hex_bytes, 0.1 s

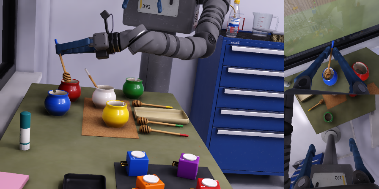R 13 119 1649, 0 100 1, -99 0 11, 124. L -234 254 1320, -97 25 8, 17 40 90, 6. Camera 452, 3 27 96, 99 -11 0

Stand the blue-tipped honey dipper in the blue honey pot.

8008008008008008000007C480783982C825831F23
